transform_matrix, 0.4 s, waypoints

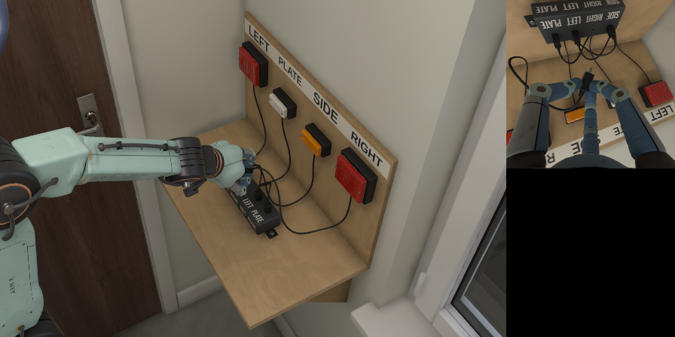R 487 158 187, 66 32 -68, 25 76 60, 5, tips 0 -22 145, 7 1 148, -3 1 145. Base. Camera 108 -615 1109, 31 60 -73, 89 -46 0
matrix: -0.709 0.249 0.660 0.487 0.564 0.761 0.320 0.158 -0.423 0.599 -0.680 0.187; gripper: 0.005; thumb: 0.000 -0.022 0.145; index: 0.007 0.001 0.148; middle: -0.003 0.001 0.145
base: 0.000 0.000 0.000

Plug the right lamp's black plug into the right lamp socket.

matrix: -0.621 0.072 0.780 0.513 0.422 0.870 0.255 0.192 -0.660 0.488 -0.571 0.192; gripper: 0.031; thumb: 0.000 0.004 0.131; index: -0.030 -0.018 0.113; middle: 0.029 -0.016 0.115
